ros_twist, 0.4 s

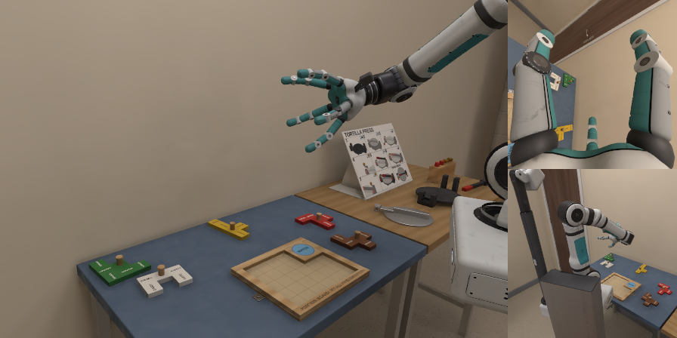R 504 16 450, 71 66 -23, 70 -71 11, 158, tips 0 -90 147, 85 -28 147, 53 73 147, -53 73 147, -85 -28 147. Base. Camera 232 817 561, 42 -86 -29, -90 -44 3

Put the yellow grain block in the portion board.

twist: {linear: {x: 0.001, y: 0.005, z: -0.001}, angular: {x: 0.00, y: 0.00, z: 0.00}}
gripper: {position: 0.158}
thumb: {thumb_x: 0.000, thumb_y: 0.000, thumb_z: 0.000}
index: {index_x: 0.000, index_y: 0.000, index_z: 0.000}
middle: {middle_x: 0.000, middle_y: 0.000, middle_z: 0.000}
ring: {ring_x: 0.000, ring_y: 0.000, ring_z: 0.000}
little: {little_x: 0.000, little_y: 0.000, little_z: 0.000}
cmd_vel: {linear: {x: 0.097, y: 0.246}, angular: {z: 0.004}}
